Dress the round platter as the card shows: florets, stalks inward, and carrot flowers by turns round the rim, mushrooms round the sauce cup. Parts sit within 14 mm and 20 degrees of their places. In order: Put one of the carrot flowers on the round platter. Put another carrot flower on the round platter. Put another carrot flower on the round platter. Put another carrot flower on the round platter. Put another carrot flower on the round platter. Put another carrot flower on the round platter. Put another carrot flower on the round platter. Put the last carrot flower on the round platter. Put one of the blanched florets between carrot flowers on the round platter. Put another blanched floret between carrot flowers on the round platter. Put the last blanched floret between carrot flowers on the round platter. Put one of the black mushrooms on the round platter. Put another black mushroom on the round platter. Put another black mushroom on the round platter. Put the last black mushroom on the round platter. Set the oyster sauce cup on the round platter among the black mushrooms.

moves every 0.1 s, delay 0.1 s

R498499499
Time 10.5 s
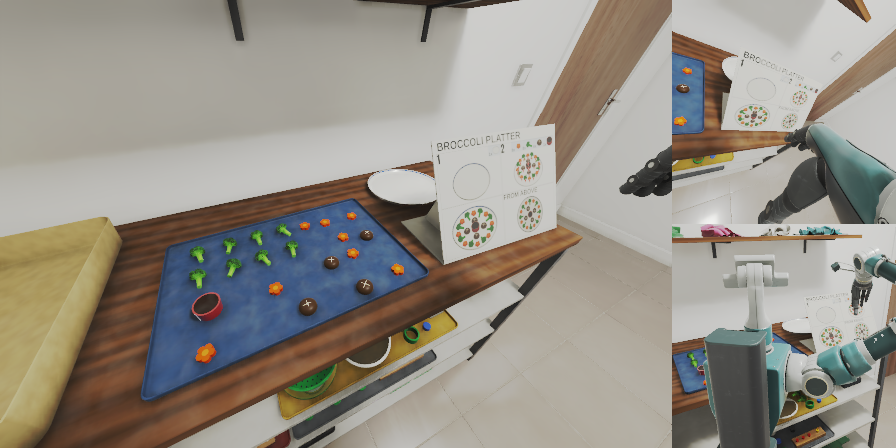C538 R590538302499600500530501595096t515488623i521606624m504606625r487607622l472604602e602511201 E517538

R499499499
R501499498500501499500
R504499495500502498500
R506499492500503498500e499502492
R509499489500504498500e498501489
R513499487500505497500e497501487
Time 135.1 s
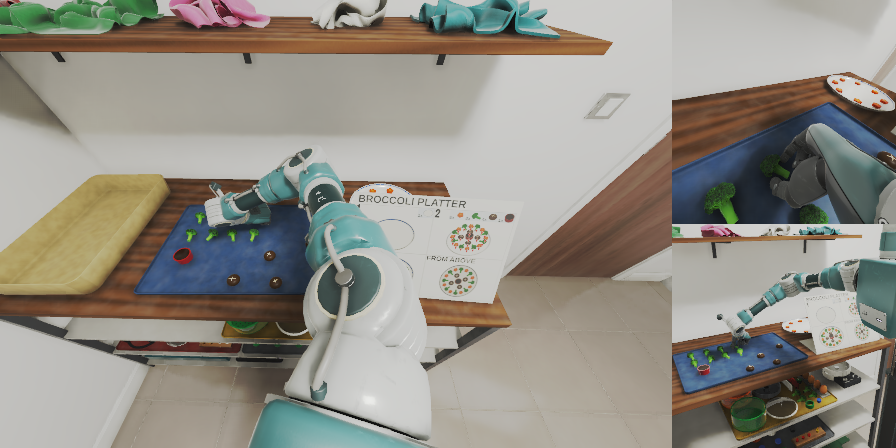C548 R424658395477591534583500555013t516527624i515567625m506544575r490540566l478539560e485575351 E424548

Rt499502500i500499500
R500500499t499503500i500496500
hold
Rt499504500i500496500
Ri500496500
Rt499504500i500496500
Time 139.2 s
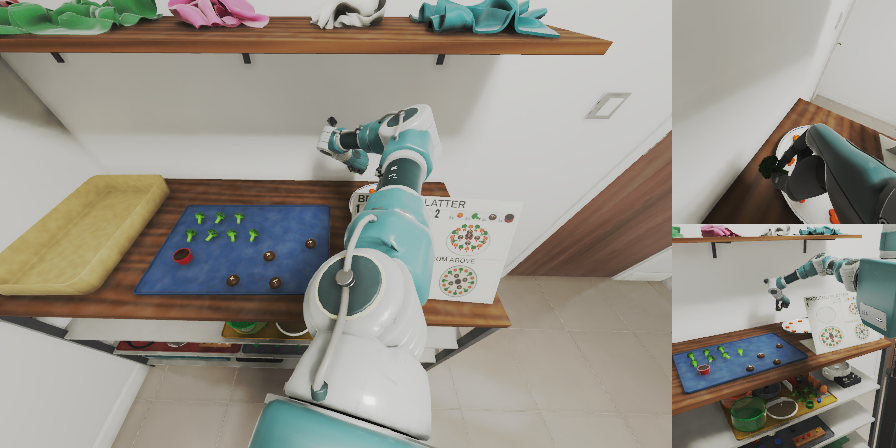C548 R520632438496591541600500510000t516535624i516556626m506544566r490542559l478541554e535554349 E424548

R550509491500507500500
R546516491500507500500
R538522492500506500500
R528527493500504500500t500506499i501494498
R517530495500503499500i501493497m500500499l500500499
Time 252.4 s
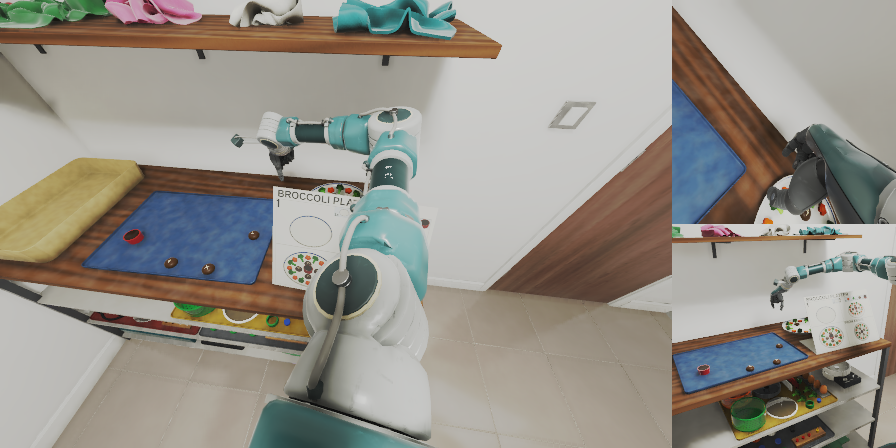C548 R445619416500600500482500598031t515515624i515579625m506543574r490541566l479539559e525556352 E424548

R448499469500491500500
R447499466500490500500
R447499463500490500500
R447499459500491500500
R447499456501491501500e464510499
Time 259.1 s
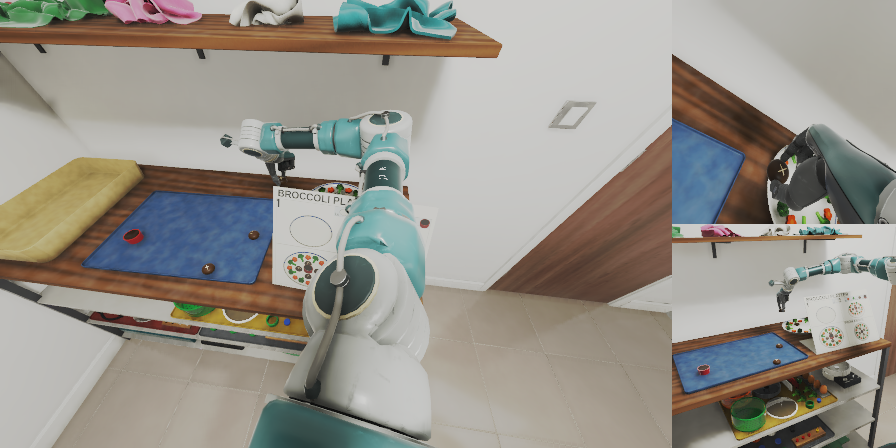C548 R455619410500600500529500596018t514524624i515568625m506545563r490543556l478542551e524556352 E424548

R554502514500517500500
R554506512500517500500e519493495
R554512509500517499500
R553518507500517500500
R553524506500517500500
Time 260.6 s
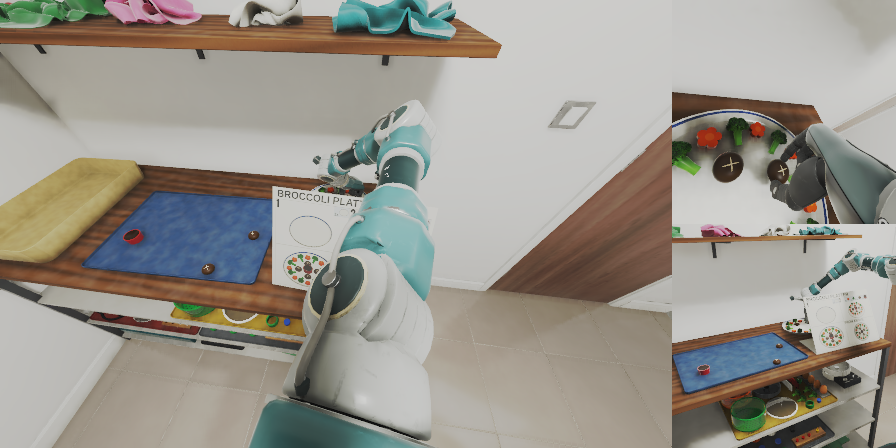C548 R509655419500600500580501560017t514524624i515568625m506545563r490543556l478542551e531554350 E424548

R500506498
hold
hold
Rt500508499i501493499
R500502498t500503500i500498500
Rt500499500i500501500
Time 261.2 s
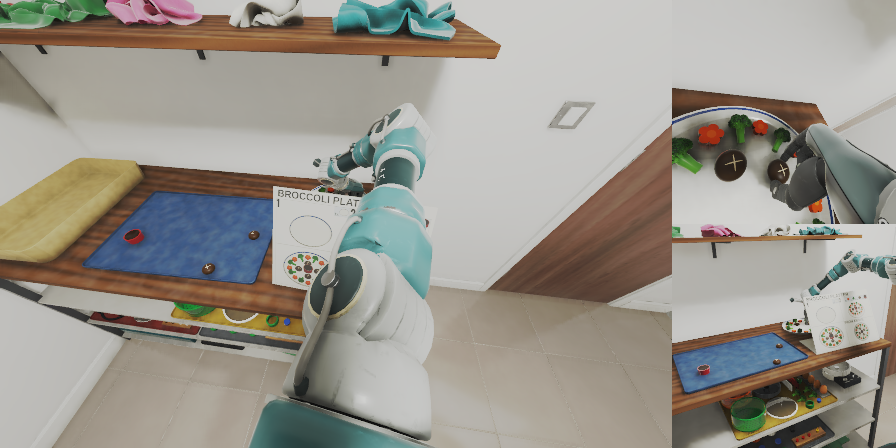C548 R509657419499600500580501560018t514524624i515568625m506545563r490543556l478542551e529555352 E424548

R500500498t500499500i500501500
R500493498t500498500i500502500
R500484498t500498500i500502500
R500471498t500494500i500506500m500499502r500499501l500499501
R500462497i500507500m500499505r500500503l500500503
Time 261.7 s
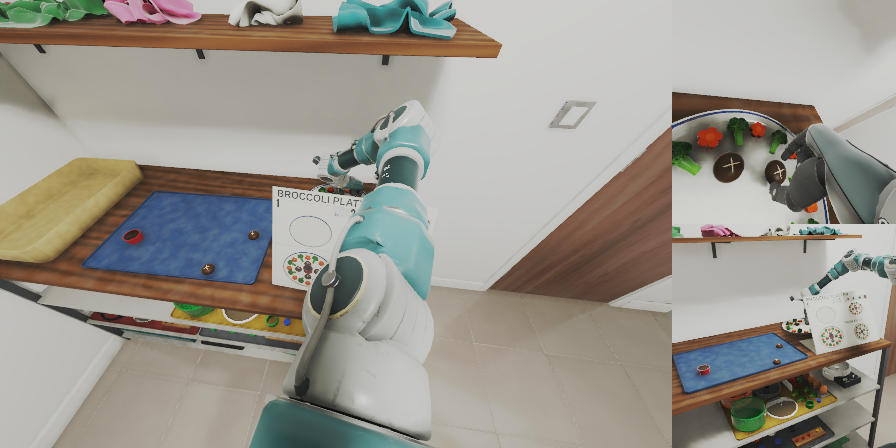C548 R509653419500600500580500560022t514521624i514571625m506545563r490543556l478542551e531554350 E424548

R501458498t501495500m500499506r500499504l500499503
R500460498m500500506r500497505l501497504e516493493
R500468498i501501500m500500506r500498506l501498505
R500477499m500500505r500500504l500500503
R500488499r500501503l500501503
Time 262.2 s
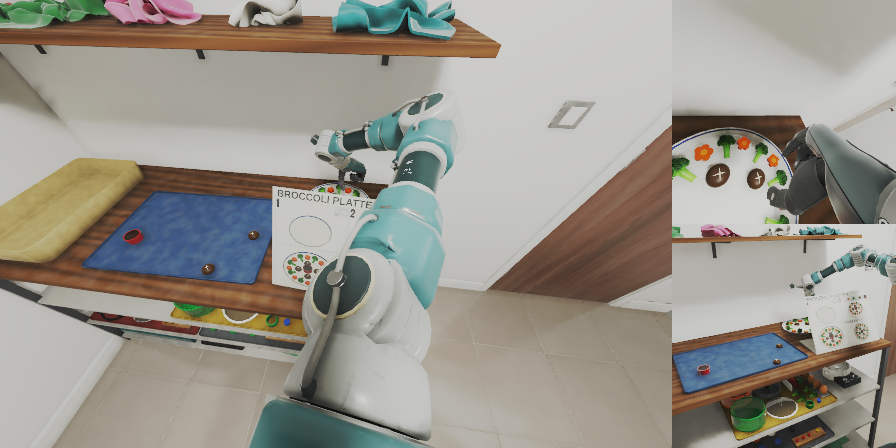C548 R509632419500600500580500561031t515515624i515578625m506544572r490541564l478539558e540547346 E424548

Rm500500502r500500502l500500502
R499499499
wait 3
R499500498i500501500
hold
R499500499
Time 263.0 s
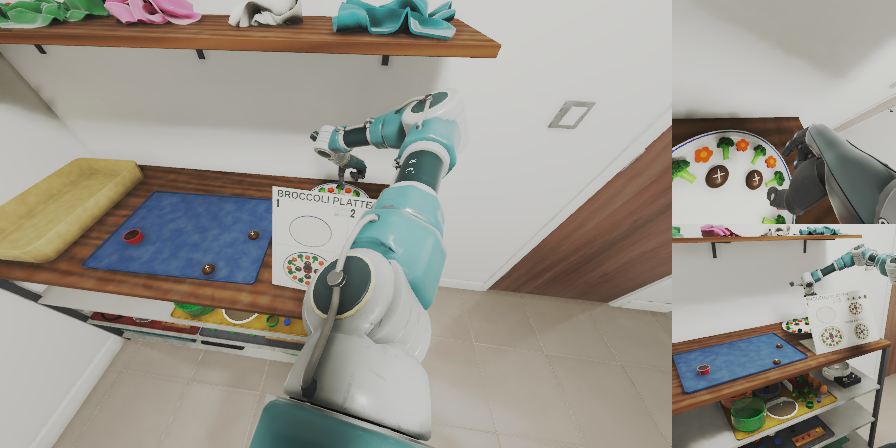C548 R509631419500600500580500561031t515515624i515579625m506544574r490541566l478539560e541547346 E424548

hold
hold
hold
B503501499
B511502497
B522505494
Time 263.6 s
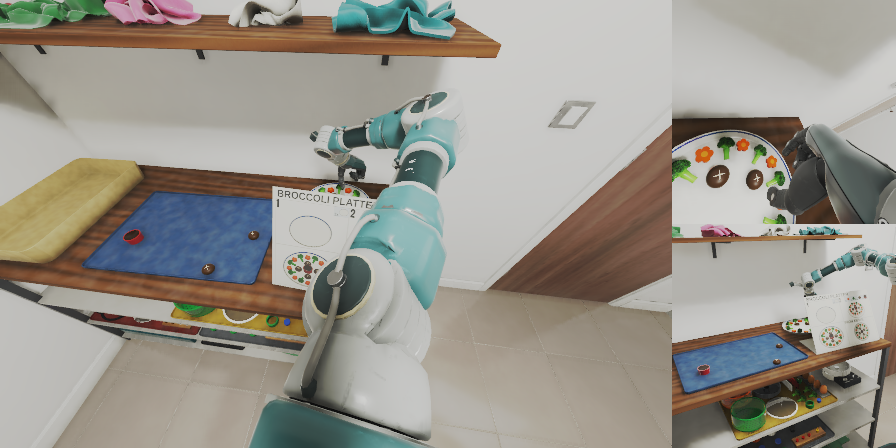C548 R509632419499600500580500561031t515515624i515579625m506544574r490541566l478539560e539547346 E424548

B534507491
B544509489
B552510487
B556511486
B557512486
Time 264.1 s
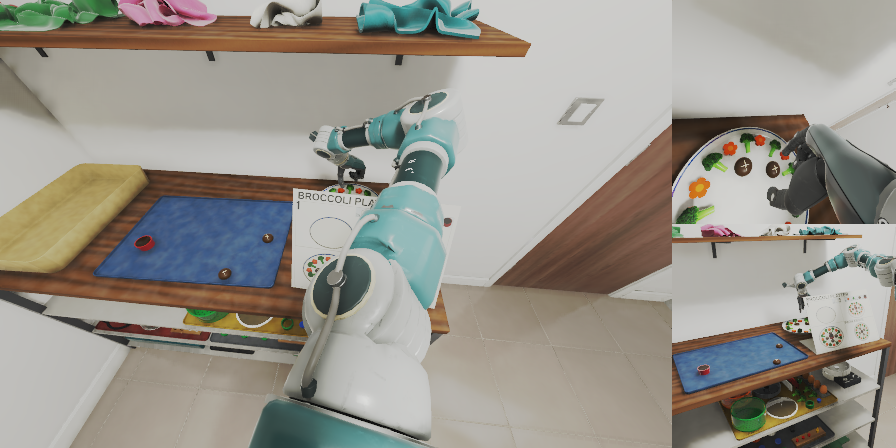C548 R508632419500600500580500561031t515515624i515579625m506544574r490541566l478539560e542547346 E424548

B554511486
B549510487
B542508488
B534507491
B523505494
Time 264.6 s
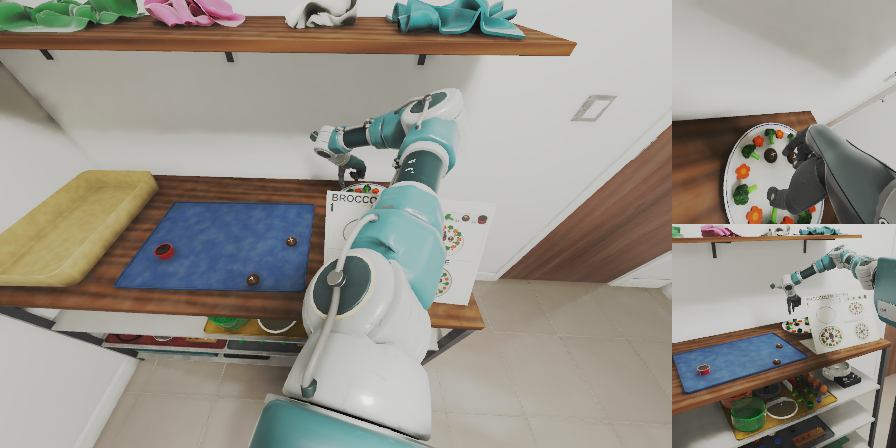C548 R509632419500600500580500561031t515515624i515579625m506544574r490541566l478539560e543547346 E424548

B510503497
hold
hold
hold
hold
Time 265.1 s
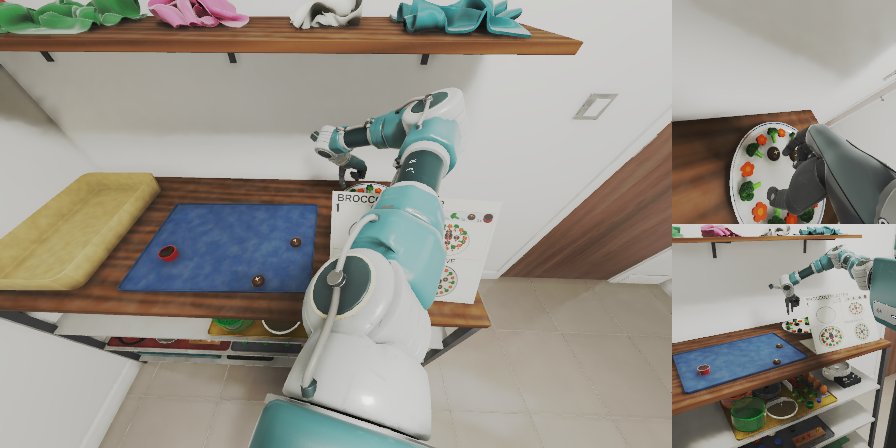C548 R509632419500600500580500560031t515515624i515579625m506544574r490541566l478539560e540547346 E424548

hold
hold
hold
hold
R498499496500497500500
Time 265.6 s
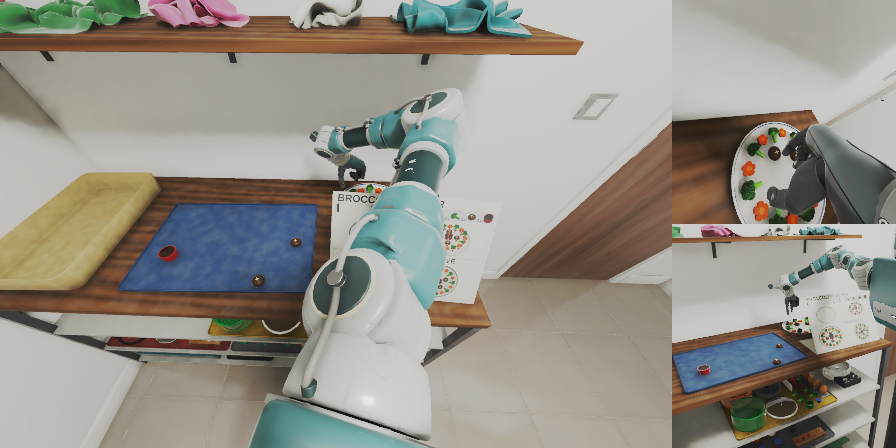C548 R509632419500600500580500561031t515515624i515579625m506544574r490541566l478539560e540547346 E424548

R494499493499493499500
R488499487498488498500
R482499482497482497500
R476499475496475495500
R471500470496470494500
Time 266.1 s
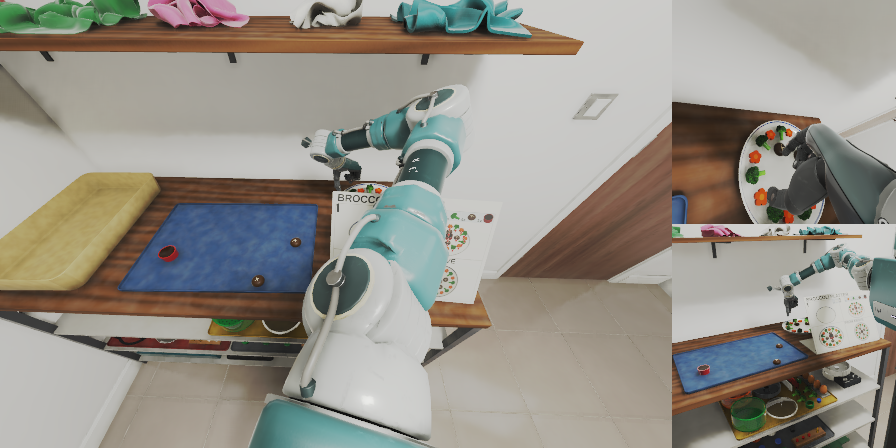C548 R503631413504600497565500576031t515515624i515579625m506544574r490541566l478539560e542546345 E424548

R468500468496467493500
R468500467497466493500
R467500466498466493500
R467500466498466492500
R467500466499466492500e499501501
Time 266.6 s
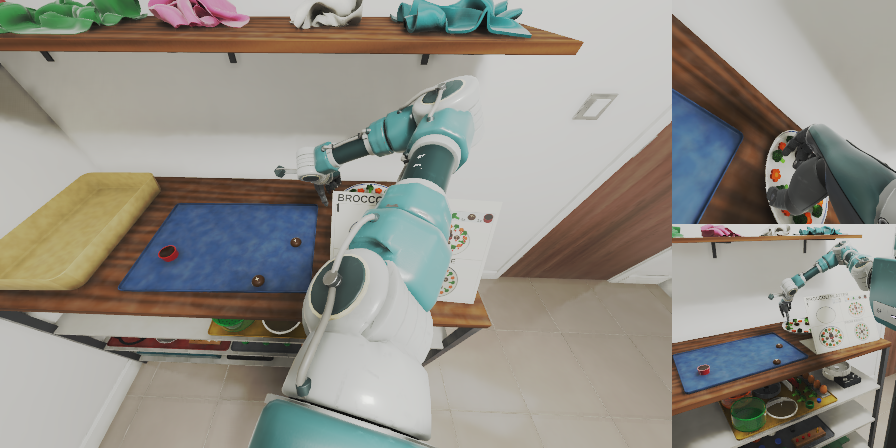C548 R487631397519598499510499600031t515515624i515579625m506544574r490541566l478539560e544542344 E424548

R467500465500465493500
R467501465502465493500
R469503465503466493500
R470507466503468493500
R472511468503470494500
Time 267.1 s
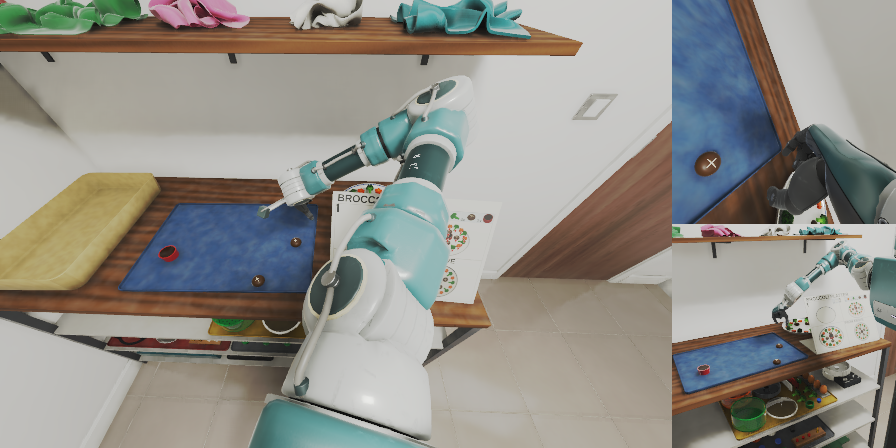C548 R469633378528594519444500583031t515515624i515579625m506544574r490541566l478539560e541543346 E424548

R477516474503475496500
R483520480503481497500
R490522487502488498500
R495522492501493499500
R499520497
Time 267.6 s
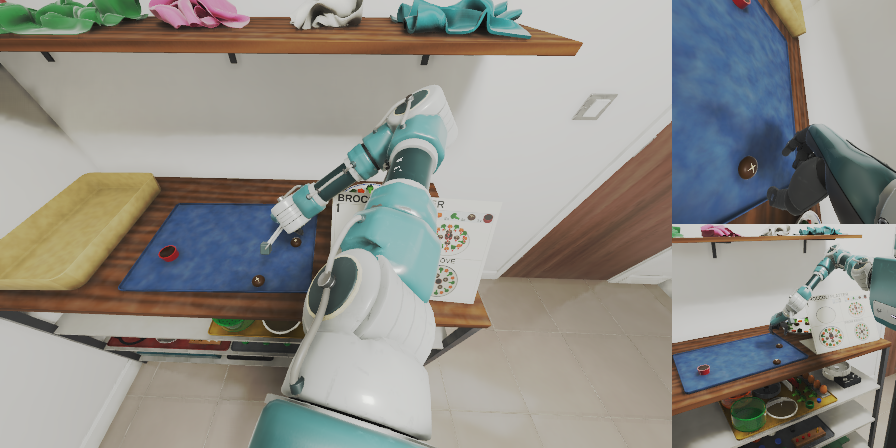C548 R461643370526591532422500562031t515515624i515579625m506544574r490541566l478539560e534548349 E424548

R500518498
R501513499
R500508499
R501503499
hold
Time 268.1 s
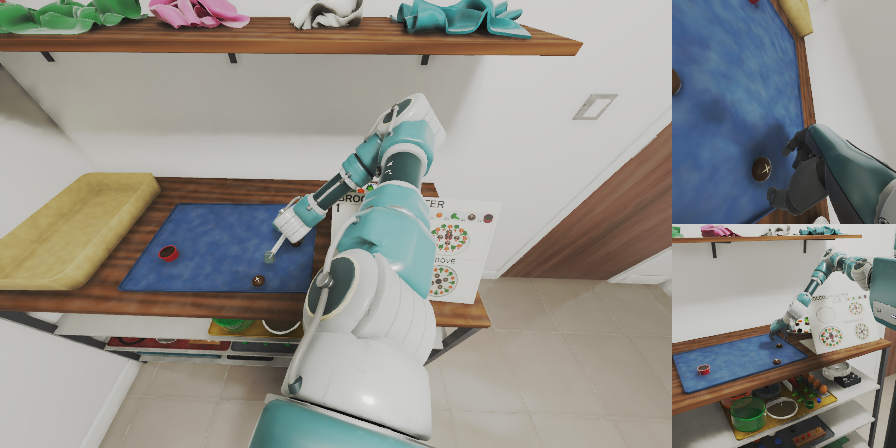C548 R461649369525591532421500562031t515515624i515579625m506544574r490541566l478539560e532551350 E424548

hold
R500499499
R500500499t500498500i500502500
R499506498500498500500
R500512498500497500500
R500516498
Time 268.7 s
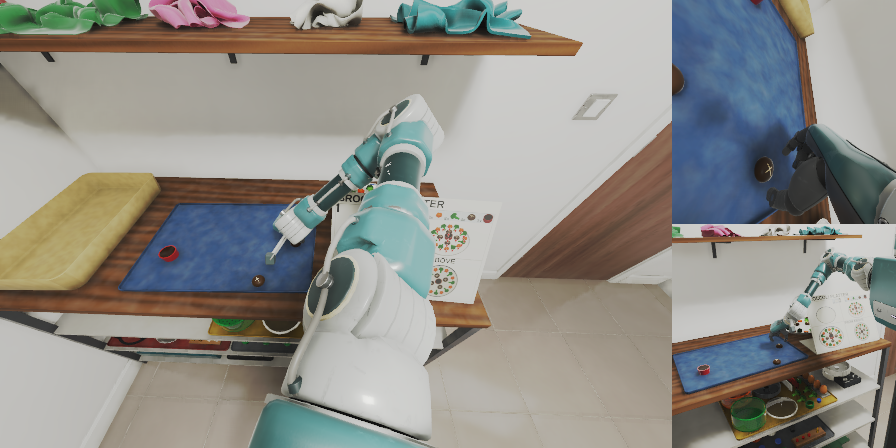C548 R461651369525591532420500561033t515513624i515580625m506544574r490541566l478539560e531551351 E424548

R500516498501499500500
R500513498
R500510499500499500500
R501505499
Ri500501501
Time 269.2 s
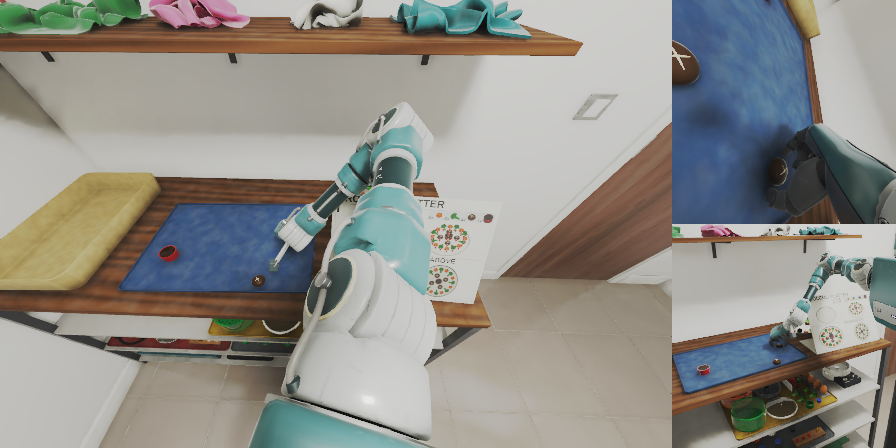C548 R460658369524591533419500559034t515513624i515580625m506544574r490541566l478539560e528555352 E424548

hold
hold
Rt500506500i500494500
Rt500512500i500489500
Ri501488500
Rt501507500i501491500
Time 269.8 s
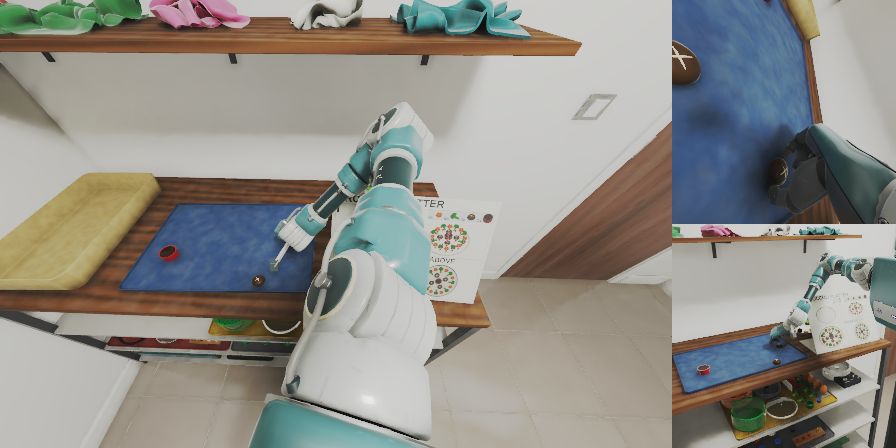C548 R460658369524591533419499559025t514519624i514576626m506544574r490541566l478539560e528555352 E424548

Ri502494499m500500499
Rt502507499i502489498m500500497r500500497l501500498
Rt502510498i503487497
Ri502488498m500500497r500500497l501501497
Rt502511498i502488498m500500497r500500497l501501497
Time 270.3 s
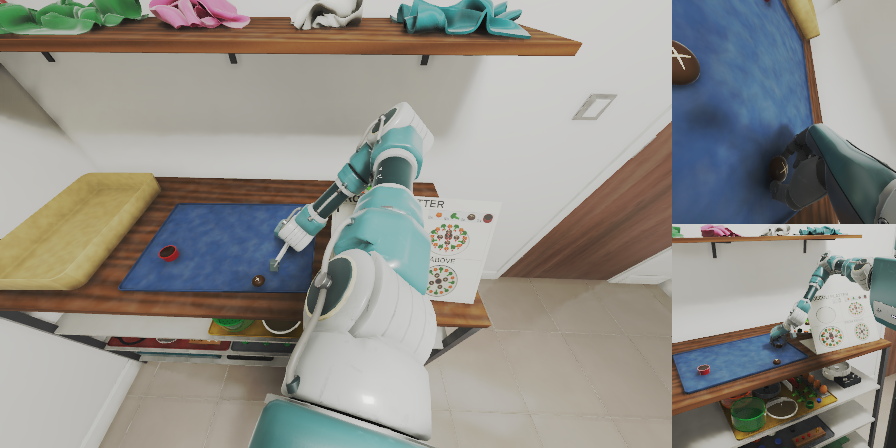C548 R460658369524591533419499559019t514524624i515572625m507544571r490541563l479539558e528555352 E424548

Rm500500497
R502500498m500500497r500500497l500500498
R502496498i501488498m500500497r500500497l500500498
R502487499500501500500
R501476500t500507499i500492499m500500497r500501497l500501498
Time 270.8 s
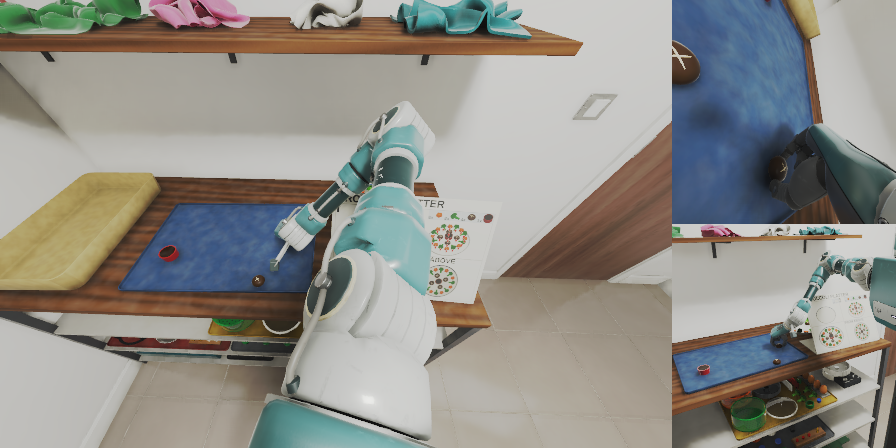C548 R461656369524591533419500559018t515524624i515570625m507544566r490541559l479540554e529554351 E424548

R506468506500504500500t500504499i501495499r500501499
R512463514500510500500m500500499e522481491
R521459526500517500500t500505499m500500501r499501501l500500501e526482488
R530458537500523500500m500500502e525481487
R538458545500529500500
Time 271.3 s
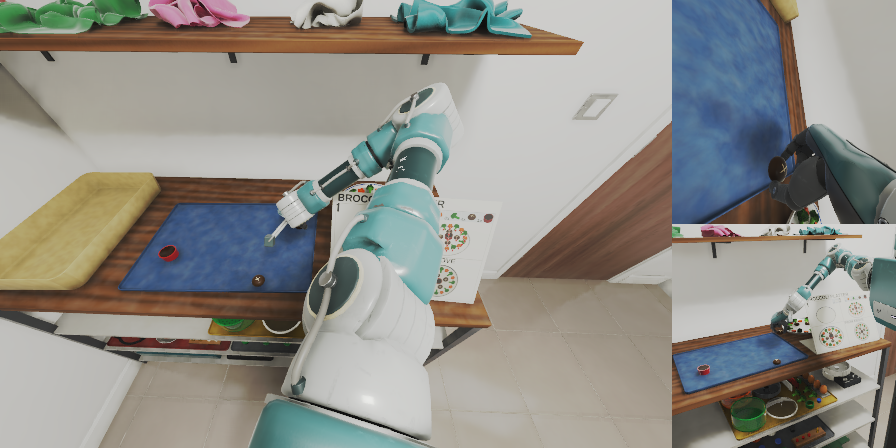C548 R469636380531591527435500576019t515523624i515571625m507544566r490542558l478541553e540544346 E424548

R544461548500533500500
R546466547500535500500t500507499i501494499
R546471543500536500500t500508499i501493499m500500499
R546480536501536500500t501509498i501492498m500501498r500500499l500500499
R547491529501536500500t501510498i501490498r500501498l500501498
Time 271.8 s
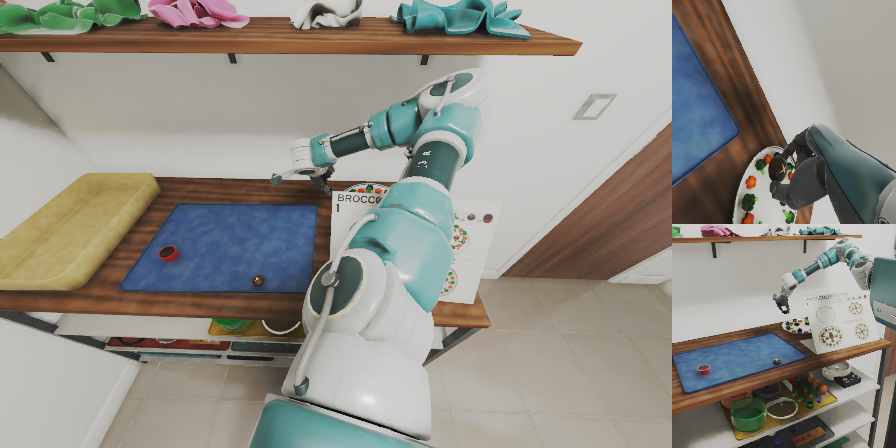C548 R491621401540592505485500599019t515523624i515571625m507544566r490542559l478541553e545539343 E424548

R547502521501536499500t501511498i501489498m500501498
R546511514500536499500i501489498r500501498
R546519506500535499500t501511498
R546524500501535499500m500500499
R545528494501535499500
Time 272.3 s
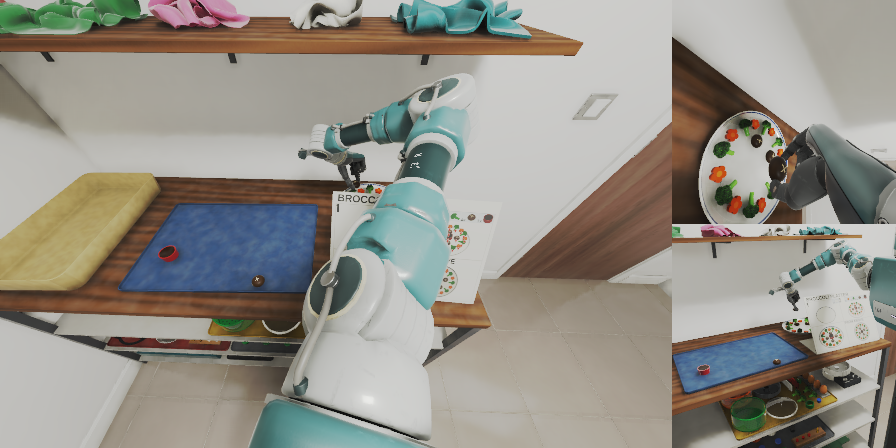C548 R515626408535591480549501587018t515524624i515570625m507545564r490543556l478542551e542542344 E424548

R543531490501533500500
R538532489500529500500
R531532490500523499500
R520532493500516499500
R511531495501509500500
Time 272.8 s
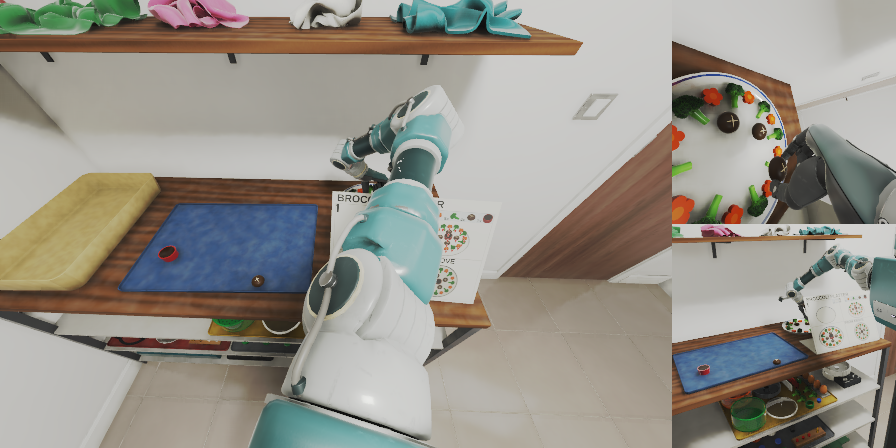C548 R534643403521591465586500551018t515524624i515570625m507545563r490543556l478542551e537547348 E424548

R505528497501504500500
R502524498
R499519499t500509498i501491498
R499512499t500506499i501494499
R500506499t500505499i501496499m500499502r500499501l501499501
